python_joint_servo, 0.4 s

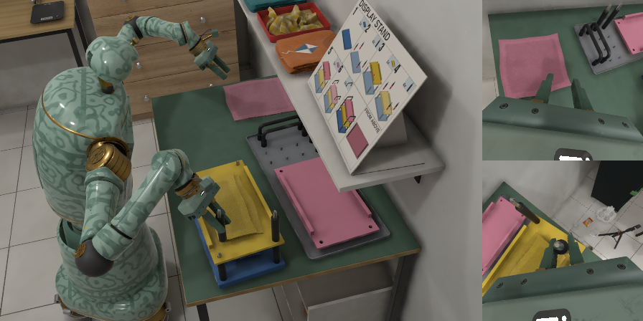R joints 136 104 -80 132 -152 127 -167, 423 -519 227, 49 -38 -79, -62 -78 -1, 21. L joints 120 70 -83 127 100 -78 59, 575 242 187, 61 -27 -75, -42 -91 -1, 36. Torso joints 124. Base. Camera 347 -1391 1237, 12 73 -67, 97 -22 -7
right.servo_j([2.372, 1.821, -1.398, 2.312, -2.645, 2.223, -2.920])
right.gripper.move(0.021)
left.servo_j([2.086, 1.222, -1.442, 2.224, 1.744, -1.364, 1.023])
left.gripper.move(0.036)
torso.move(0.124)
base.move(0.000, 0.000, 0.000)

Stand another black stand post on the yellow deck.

right.servo_j([2.275, 1.885, -1.314, 2.296, -2.609, 2.164, -2.928])
right.gripper.move(0.000)
left.servo_j([2.084, 1.222, -1.443, 2.224, 1.743, -1.363, 1.022])
